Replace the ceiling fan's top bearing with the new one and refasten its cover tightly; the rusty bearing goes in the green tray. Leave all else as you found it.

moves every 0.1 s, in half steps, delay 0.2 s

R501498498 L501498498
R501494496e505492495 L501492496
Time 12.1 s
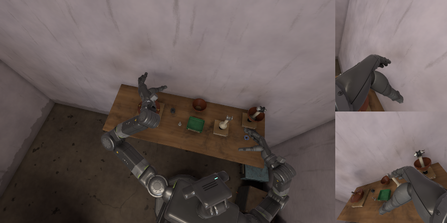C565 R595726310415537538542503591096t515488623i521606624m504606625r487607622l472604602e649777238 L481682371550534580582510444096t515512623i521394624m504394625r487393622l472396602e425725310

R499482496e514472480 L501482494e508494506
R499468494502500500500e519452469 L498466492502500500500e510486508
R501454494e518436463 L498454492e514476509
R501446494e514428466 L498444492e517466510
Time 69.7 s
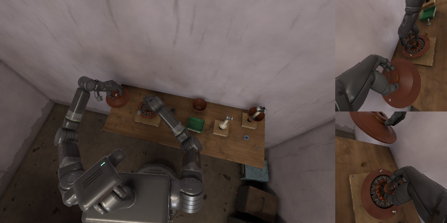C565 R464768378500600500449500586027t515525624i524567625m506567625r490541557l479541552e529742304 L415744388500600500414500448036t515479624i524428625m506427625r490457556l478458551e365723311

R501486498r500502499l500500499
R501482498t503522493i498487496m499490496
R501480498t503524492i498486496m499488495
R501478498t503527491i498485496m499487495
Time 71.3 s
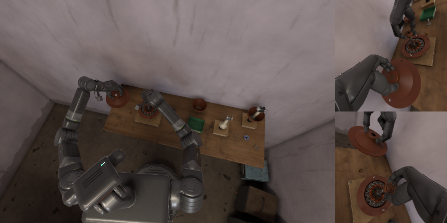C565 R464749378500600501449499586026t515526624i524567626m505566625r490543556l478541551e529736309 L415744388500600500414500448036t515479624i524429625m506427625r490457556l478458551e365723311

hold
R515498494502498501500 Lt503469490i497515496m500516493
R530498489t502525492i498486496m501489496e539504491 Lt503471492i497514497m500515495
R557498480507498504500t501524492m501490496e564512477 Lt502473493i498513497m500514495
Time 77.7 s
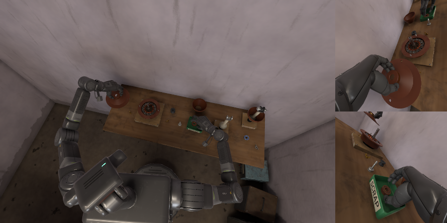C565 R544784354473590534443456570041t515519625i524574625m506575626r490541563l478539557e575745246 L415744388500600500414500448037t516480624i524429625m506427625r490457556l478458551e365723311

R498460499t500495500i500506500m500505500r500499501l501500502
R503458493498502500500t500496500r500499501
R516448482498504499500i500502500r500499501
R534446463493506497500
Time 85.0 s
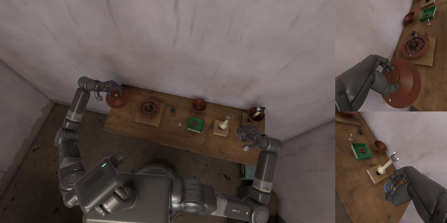C565 R600747319501600500474500596027t515526624i524568625m506568625r490543556l478542551e589724227 L415744388500600500414500448037t516480624i524429625m507427625r490457556l478458551e365723311

R383498464498494500500
R381498475498494500500t503517495
R378498490499494502500
R378498504500492502500
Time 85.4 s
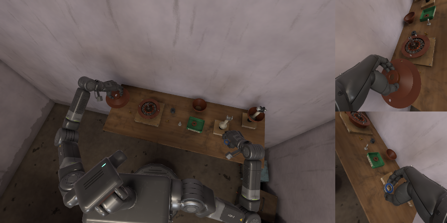C565 R578747311501600500470500595027t515526624i524568625m506568625r490543556l478542551e582731219 L415744388500600501414500448037t516480624i524429625m507427625r490457556l478458551e365723311

R380498522
R384498538500492500500
R397496549500494502500
R408496555500494502500
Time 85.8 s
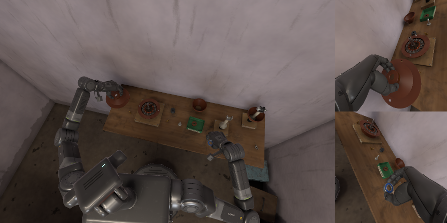C565 R555747311500600500466500594027t517526624i524569626m506568625r490543556l478542551e583731221 L415744388500600501414500448037t516480624i524429625m507427625r490457556l478458551e365723311

R419498556502496501500e535454605
R427498556502496500500e517478607
R433498555500496500500t501516496
R427498558500496502500
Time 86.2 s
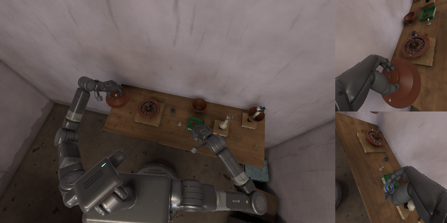C565 R537747321500600500463500593027t517526624i524569626m506568625r490543556l478542551e592723240 L415744388500600501414500448037t516480624i524429625m507427625r490457556l478458551e365723311

R415498565500494502500
R406496572502494501500
R401496575502494500500
R403496574502494500500
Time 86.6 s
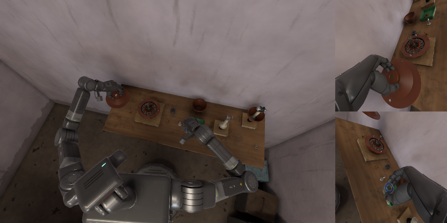C565 R523747332500600499460501592027t517526624i524569626m506568625r490543556l478542551e586730261 L415744388500600501414500448037t516480624i524429625m507427625r490457556l478458551e365723311

R404496572500494500500
R406496572500494500500
R404496572502494500500
R404498574502494501500
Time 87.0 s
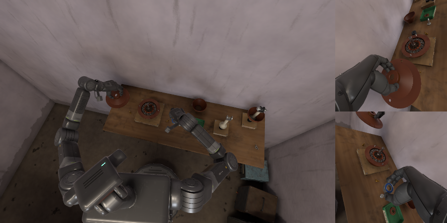C565 R505747347500600499456501590027t516526624i524569626m506568625r490543556l478542551e569737283 L415744388500600500414500448037t516480624i524429625m507427625r490457556l478458551e365723311

R404498574502494501500
R406498572500494502500
R406496572502494501500t500516495
R411498568502494501500
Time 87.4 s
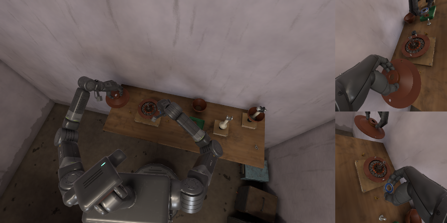C565 R486747361500600499453501588027t516526624i524569626m506568625r490543556l478542551e553737299 L415744388500600501414500448037t516480624i524429625m507427625r490457556l478458551e365723311

R420502562 Lt500477494i497511498m500511497
R439510547502496501500
R467518526
R490520511
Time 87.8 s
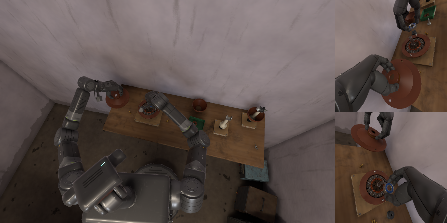C565 R469747374501600500449501586027t515526624i524569626m506568625r490543556l478542551e536733309 L415744388500600500414500448037t516480624i524428625m507427625r490457556l478458551e365723311

hold
hold
R501498498
R501498498500500500500
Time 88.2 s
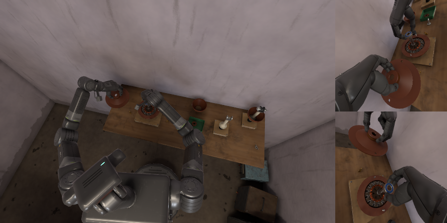C565 R464751378500600500448500586027t515526624i524569626m506568625r490543556l478542551e532733311 L415744388500600500414500448037t515480624i523428625m507427625r490457556l478458551e365723311

hold
R503504497
R504510499
R504516499
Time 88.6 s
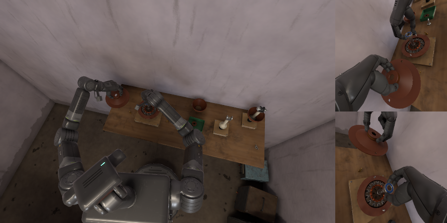C565 R464751378500600500448500586027t515526624i524569626m506568625r490543556l478542551e532733311 L415744388500600500414500448037t515480624i523428625m507427625r490457556l478458551e365723311

R504516499
R503518497 Lt503477494
R503520497
R501528498
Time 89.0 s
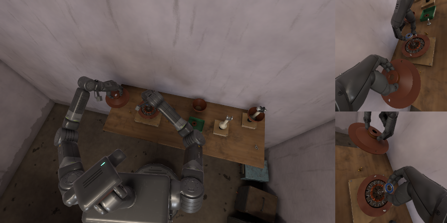C565 R464754379500600500448500586027t515526624i524569626m506568625r490543556l478542551e532734310 L415744388500600500414500448037t515480624i523428625m507427625r490457556l478458551e365723311

R501532498
R501534498
R501534498
R501526498t502516497m500492497
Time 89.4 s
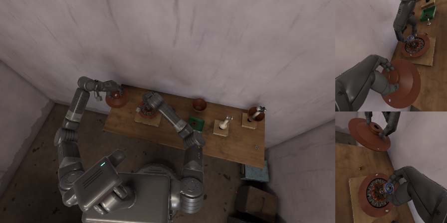C565 R464758378500600500448500586027t515526624i524568625m506568625r490543556l478542551e532736308 L415744388500600500414500448037t515480624i523428625m507427625r490457556l478458551e365723311

R501516498
R501508498
Rt503517495
hold
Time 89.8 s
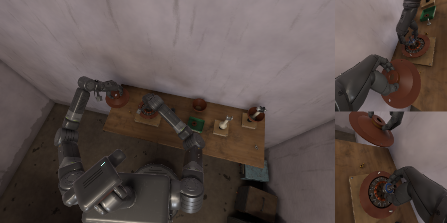C565 R464764378500600500448500586027t515525624i524568625m506568625r490543556l478542551e532738307 L415744388500600500414500448037t515480624i523428625m507427625r490457556l478458551e365723311

hold
R501500498t501509498i499496499m500496499
R501498498t499500500i500500501m500500501
Rt500499500i500501500m500501500
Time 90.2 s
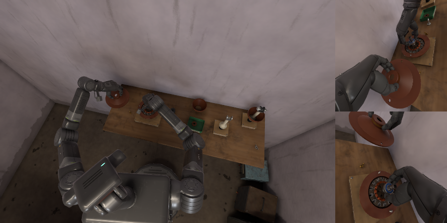C565 R464764378500600501448500586027t516525624i524568625m506567625r490543556l478542551e532738307 L415744388500600500414500448037t515480624i523428625m507427625r490457556l478458551e365723311

Rt500499500i500502500m500502500
Rt500499500i500502499m500502499
R503496497t500499500m500502500
R503488497499500502500i500501500m500501500
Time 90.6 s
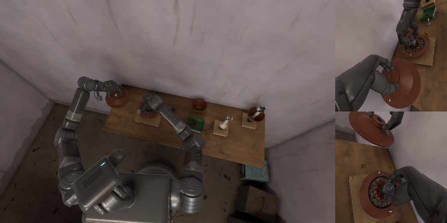C565 R464764379500600500448500586031t515523624i524569626m506569625r490543556l478542551e532738307 L415744388500600500414500448037t515480624i523428625m507427625r490457556l478458551e365723311

R501480498r500499501l500500501
R501474498499500504500r500498504l501498503
R501474498499500504500r500499503l501498505
R501480498r500499506l500499503
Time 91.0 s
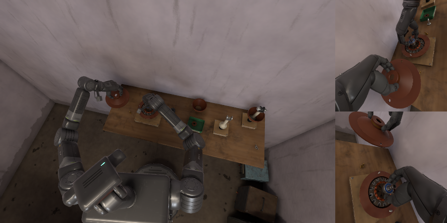C565 R464762378499600499448500586034t515522624i524571625m506571625r490543556l478542551e532737307 L415744388500600501414500448037t515480624i523428625m507427625r490457556l478458551e365723311

Rm500501500
R501496498r500500503l500500502
Rt500502500i500497500m500497500r500499504l501499504
Rt500505500i500495500m500495500
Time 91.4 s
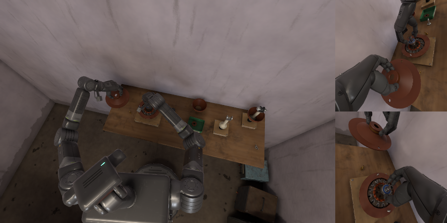C565 R464759378498600499448500586034t515522624i524571625m506571625r490541562l478540555e532737308 L415744388500600500414500448037t515480624i523428625m507427625r490457556l478458551e365723311

Ri500495500
Rt500504500i500495500m500495500
Rt500504500i500495500m500495500
hold
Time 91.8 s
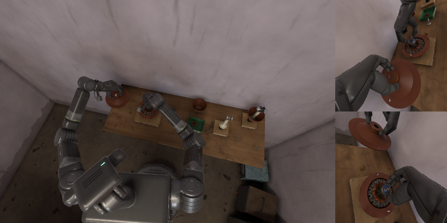C565 R464759378498600499448500586026t515526624i524567625m506567625r490540566l479539559e533737308 L415744388500600500414500448037t515480624i523428625m507427625r490457556l478458551e365723311

Rt499500500i499499500m500499500
Rt500503499i499497499m500498499r500501498l500500499
R501498498t500501500i499500500m501500500r500501500l500500501
R501504498t500502500i500499500m500499500l500501500
R501512498t500502500i500499500m500499500r500500498l500501498
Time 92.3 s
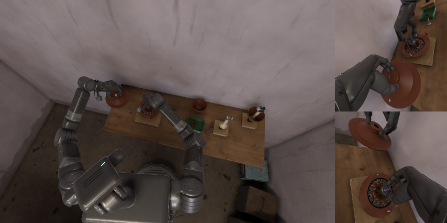C565 R464759378498600499448500586016t515531624i523561625m506562625r490540565l479539559e533737308 L415744388500600500414500448037t515480624i523428625m507427625r490457556l478458551e365723311

R503520497t500503499
R503522497t500500501i501501500m500501500r500499501l500499501
R505526497m500502501r500500502l500500502 Lt501477494i499512497
R507532494i501503501r500500502
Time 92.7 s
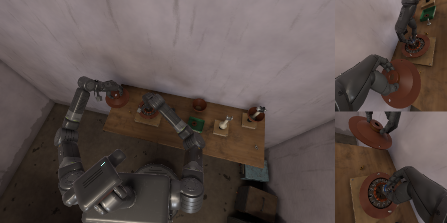C565 R464761378497600499448499586014t515532624i523560625m506561625r490541564l479540557e533737307 L415744388500600501414500448037t515480624i523428625m507427625r490457556l478458551e365723311

R507536494l500500501
R507538496i500504501m500502501
R505536497t500499500
R505536497m500502501
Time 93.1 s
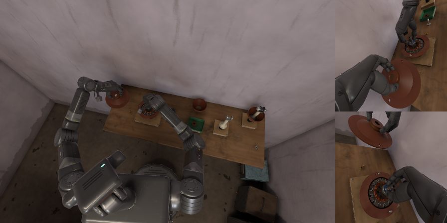C565 R464762378497600500448498585014t515533624i524560625m506562625r490540566l478539560e533738306 L415744388500600501414501448037t515480624i524428625m507427625r490457556l478458551e365723311

R505534497t500498500i500504501
R505534497
R505534497i501504502
R507534496i501505502m500503502
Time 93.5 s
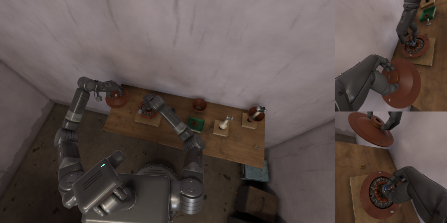C565 R464764378497600500448498585014t515532624i523561625m506561625r490540566l478539560e533739306 L415744388500600501414501448037t515480624i524428625m507427625r490457556l478458551e365723311

R507538494
R507542494i501506502
R507544496m500504502
R509546496i501507502
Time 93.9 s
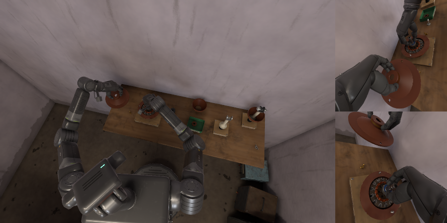C565 R464765378496600501448497585014t515532624i523560625m506561624r490540566l478539560e533739305 L415744387500600501414501448037t515480624i524428625m507427625r490457556l478458551e365723311

Rt500499501m501505503
Ri502508502
hold
R507548496i502508502 Lt503477494
